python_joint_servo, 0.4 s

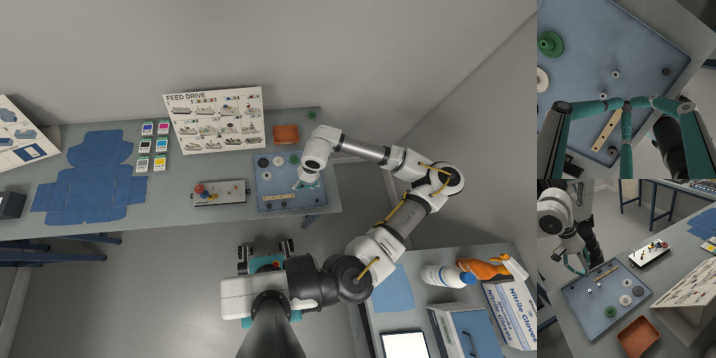R joints 100 61 -93 124 -88 90 62, 397 -196 902, 0 0 -100, -100 -1 0, 10, tips 0 -11 199, 10 6 199, -11 6 199. Torso joints 290. Base. Camera 106 -17 1789, 36 -4 -93, -12 -99 -1
arm.servo_j([1.748, 1.060, -1.625, 2.160, -1.529, 1.570, 1.087])
arm.gripper.move(0.010)
arm.move_thumb(0.000, -0.011, 0.199)
arm.move_index(0.010, 0.006, 0.199)
arm.move_middle(-0.011, 0.006, 0.199)
torso.move(0.290)
base.move(0.000, 0.000, 0.000)

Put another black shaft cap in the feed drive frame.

arm.servo_j([1.741, 0.710, -1.616, 2.046, -1.516, 1.553, 1.322])
arm.gripper.move(0.000)
arm.move_thumb(0.000, -0.003, 0.196)
arm.move_index(0.000, 0.000, 0.195)
arm.move_middle(0.000, 0.002, 0.195)
torso.move(0.291)
